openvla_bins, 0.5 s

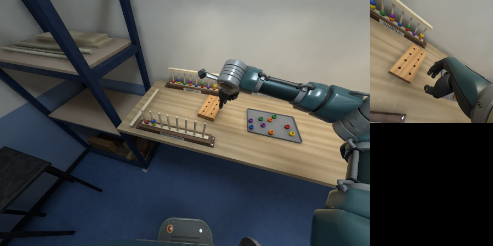R 179 -94 588, 1 65 76, 46 -68 57, 27, tips 15 26 124, 24 68 126, 6 68 125, -10 40 66, -22 39 60. Base. Camera 1419, 0 -65 -76

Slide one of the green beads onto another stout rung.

216 142 158 127 137 138 72 128 128 128 128 128 128 128 128 128 128 128 128 128 128 128 128 128 128
